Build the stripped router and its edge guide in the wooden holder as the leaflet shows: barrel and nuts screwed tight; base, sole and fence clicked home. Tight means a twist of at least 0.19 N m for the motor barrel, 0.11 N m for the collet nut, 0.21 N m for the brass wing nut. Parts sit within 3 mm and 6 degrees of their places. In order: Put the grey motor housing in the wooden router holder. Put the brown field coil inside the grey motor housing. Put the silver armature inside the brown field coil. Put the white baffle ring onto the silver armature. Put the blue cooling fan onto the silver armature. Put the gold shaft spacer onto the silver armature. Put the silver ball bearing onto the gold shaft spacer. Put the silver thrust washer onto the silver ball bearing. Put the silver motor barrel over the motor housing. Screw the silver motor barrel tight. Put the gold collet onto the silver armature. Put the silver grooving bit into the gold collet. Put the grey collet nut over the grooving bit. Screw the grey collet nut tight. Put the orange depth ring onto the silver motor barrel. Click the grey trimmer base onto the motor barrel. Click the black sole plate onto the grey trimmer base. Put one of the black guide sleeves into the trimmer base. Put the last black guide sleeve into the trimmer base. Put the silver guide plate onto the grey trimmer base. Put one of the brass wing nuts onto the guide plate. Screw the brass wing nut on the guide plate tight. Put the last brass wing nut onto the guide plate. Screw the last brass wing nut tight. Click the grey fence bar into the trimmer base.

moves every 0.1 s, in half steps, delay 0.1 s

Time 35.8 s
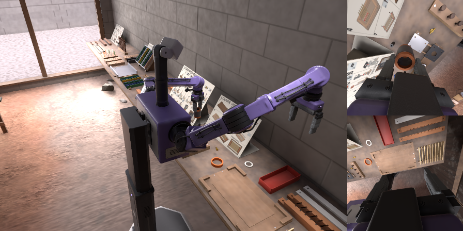C532 R635650464500600500544500410094e561625439 L541733643503600496433500426050e457686652

L432476635
L428476633
L421476628
L417476627500500500500
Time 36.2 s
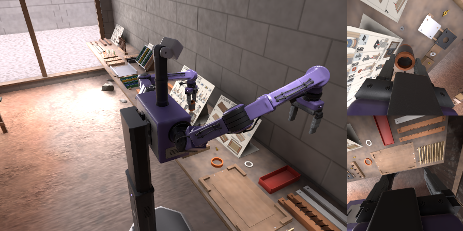C532 R635650464500600500544500410094e561625439 L531730664504600495433500426050e447679651

L412476621
L408476618498500498500
L401476613
L396476609
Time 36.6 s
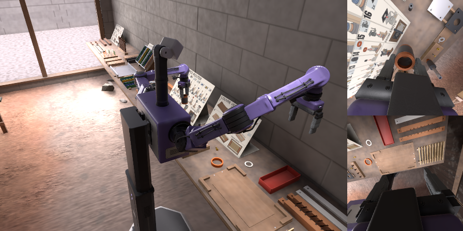C532 R635650464500600500544500410094e561625439 L517727684505600494433499426050e440675649

L391476602
L386478597
L381476589500500498500
L377478586
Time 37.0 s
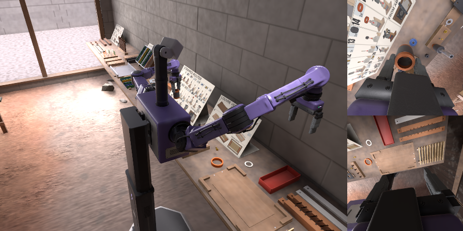C532 R635650464500600500544500410094e561625439 L501723700506600494433499426050e436672647

L374480582
L374482578
L377496576500500500500
L388514568
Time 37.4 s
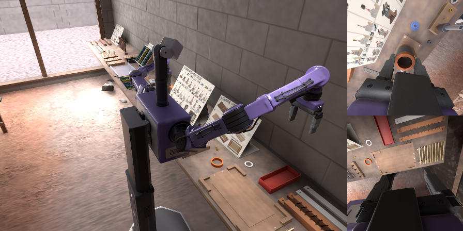C532 R635650464500600500544500410094e561625439 L483721712506600494433500426050e433671646

L409542555
L431566542500500500500
L457584526
L478588513
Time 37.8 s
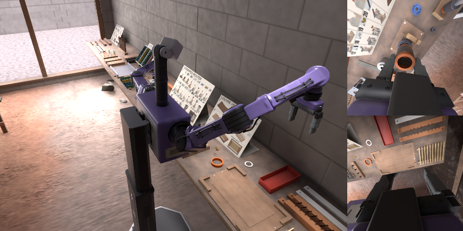C532 R635650464500600500544500410094e561625439 L467728723507599493433500426050e435673647

L491582505
L496570501
L500548498
hold
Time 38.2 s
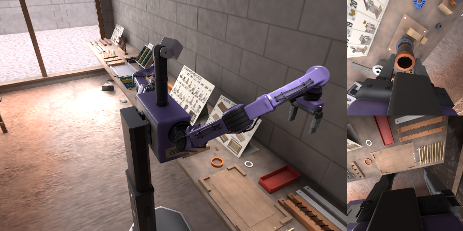C532 R635650464500600500544500410094e561625439 L465741724507600493433500426050e437675648

hold
hold
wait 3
L502502500
L502508498
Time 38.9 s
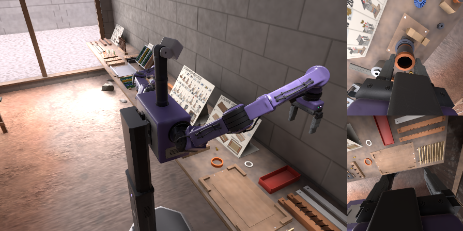C532 R635650464500600500544500410094e561625439 L465743724507600493433500426050e438676648

L502512498
L500512498
L500510500
L500510500
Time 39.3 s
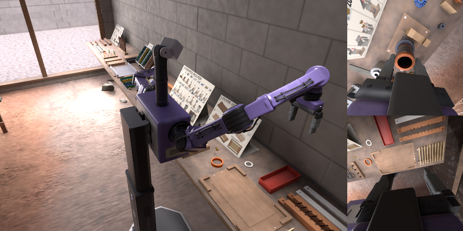C532 R635650464500600500544500410094e561625439 L465745724507600493433500426050e438676648

L502510498
L503508495
L503508495
L502506498
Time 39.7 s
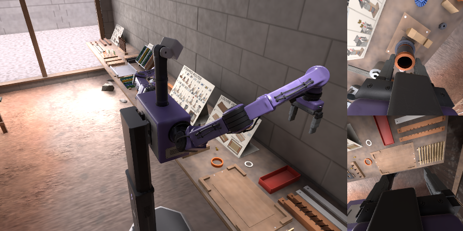C532 R635650464500600500544500410094e561625439 L465747724507600493433500426050e439676648

L498504500
hold
L498500500505500503500
L502500498507500507500
